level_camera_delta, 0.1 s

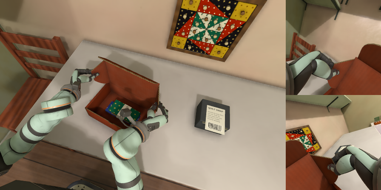R 82 486 272, 10 35 93, 99 0 -10, 0, tips 13 34 103, 18 42 105, 4 44 105. L -153 485 403, 74 35 58, 62 0 -79, 0, tips 13 -34 104, 18 -42 106, 3 -44 105. Base. Camera 659, 5 84 54, 100 -6 0

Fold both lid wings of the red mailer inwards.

R479501506500508500500t505532480i497476485m500486492 L515501486500492500500t506465478i497526485m502512493 B500500500
